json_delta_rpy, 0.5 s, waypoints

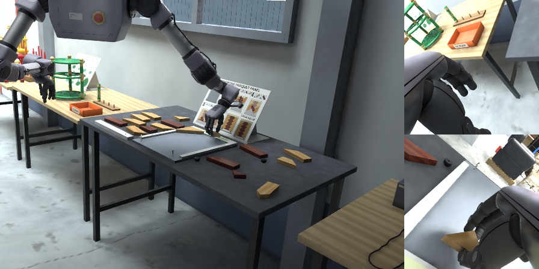R 213 -528 60, -5 5 -100, -72 69 7, 23, tips 15 28 124, 22 67 125, 5 65 125, -12 43 56, -28 40 51. L 290 328 145, 0 0 -100, -100 0 0, 60, tips 15 -9 124, 24 -84 125, 5 -84 125, -14 -85 122, -36 -85 110. Base. Camera -1561 -499 613, 95 2 -30, 4 -100 7

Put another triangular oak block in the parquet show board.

{"right": {"position": {"x": 0.8, "y": 0.0, "z": -29.1}, "rotation": {"roll": -0.2, "pitch": 0.0, "yaw": 0.1}, "grip": 0.09, "thumb": {"thumb_x": 1.0, "thumb_y": 10.0, "thumb_z": -2.0}, "index": {"index_x": 0.0, "index_y": -6.0, "index_z": -1.0}, "middle": {"middle_x": 0.0, "middle_y": -5.0, "middle_z": -2.0}, "ring": {"ring_x": 0.1, "ring_y": -0.3, "ring_z": 0.3}, "little": {"little_x": 0.2, "little_y": 0.1, "little_z": -0.1}}, "left": {"position": {"x": -0.3, "y": -0.8, "z": -0.6}, "rotation": {"roll": -0.1, "pitch": 0.0, "yaw": 0.0}, "thumb": {"thumb_x": -0.5, "thumb_y": -0.5, "thumb_z": -0.3}, "index": {"index_x": -0.2, "index_y": -0.1, "index_z": 0.0}, "middle": {"middle_x": 0.0, "middle_y": 0.1, "middle_z": 0.0}, "ring": {"ring_x": 0.1, "ring_y": -0.3, "ring_z": 0.0}, "little": {"little_x": -0.4, "little_y": 0.5, "little_z": -0.7}}}
